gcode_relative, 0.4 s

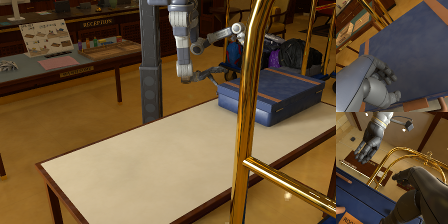R 312 56 132, 87 -30 -39, 37 -13 92, 96, tips 15 -12 123, 21 104 125, 4 106 125, -13 107 122, -28 105 102. L 485 115 205, 0 0 -100, -84 54 1, 20, tips 15 -29 125, 21 -64 126, 4 -64 125, -12 -64 122, -28 -67 109. Base. Camera 238 -1960 866, -12 89 -43, 99 12 -2

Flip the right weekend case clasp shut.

T1 G91 G1 X-14.0 Y-1.9 Z-10.1 A-0.6 B-1.2 C-1.1 S96.0
T2 G91 G1 X15.1 Y-45.3 Z-18.9 A0.1 B-0.1 C2.4 S20.1
